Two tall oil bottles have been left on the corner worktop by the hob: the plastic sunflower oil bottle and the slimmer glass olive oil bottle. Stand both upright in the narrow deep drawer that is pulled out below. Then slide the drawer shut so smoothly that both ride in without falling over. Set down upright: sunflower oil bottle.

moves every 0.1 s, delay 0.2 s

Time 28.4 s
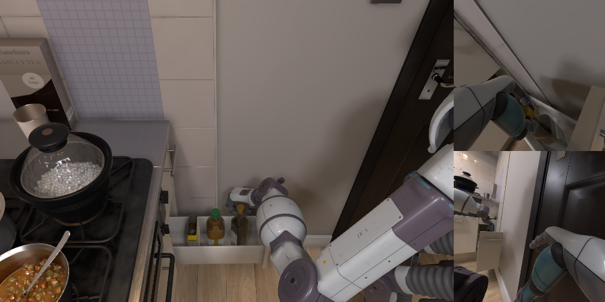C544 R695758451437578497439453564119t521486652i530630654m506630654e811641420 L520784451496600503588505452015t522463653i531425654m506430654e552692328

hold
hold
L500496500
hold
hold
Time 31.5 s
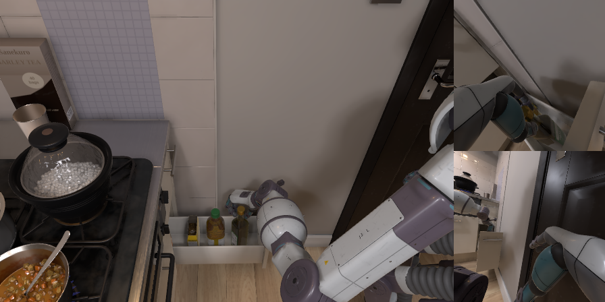C544 R695758451437578497439453564119t521486652i530630654m506630654e811641420 L520787451496600503588505452026t522468653i530420655m506424654e553693328

L499457500t500504500e486485490
L500446501t500499500i500497500e482482490
L504443501e483482491
L512447501e488487492
L520456500500501501500e494492494
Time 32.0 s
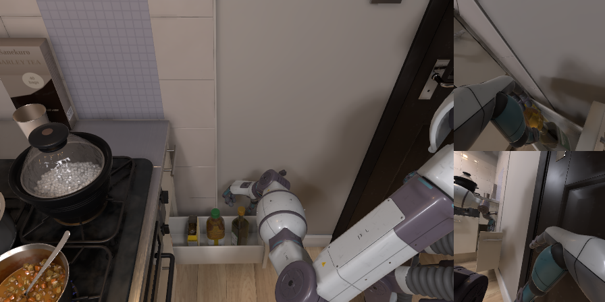C544 R695758451437578497439453564119t521486652i530630654m506630654e811641420 L520770451496600503588505452052t522479653i530407655m506407654e549688324

L530470500503501506500e505501491
L536480500507502512500e515508488
L548490499509502516500e525516487
L555495499510503517500
L561500499510503518500
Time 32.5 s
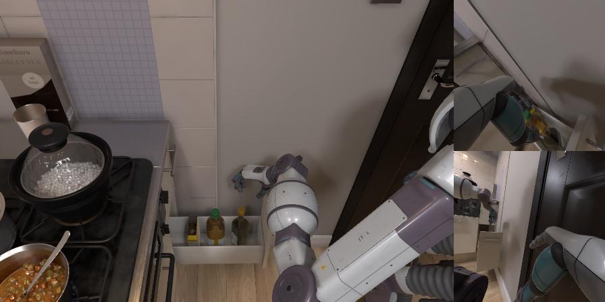C544 R695758451437578497439453564119t521486652i530630654m506630654e811641420 L531750451488599508586514451051t522478653i530407655m506407654e548686319

L563503500510503518500e540527494
L563506500511503518500e540526498
L559508500511503518500e538523500
L551513500510503518500e536520502
L542519500510502517500e531518505
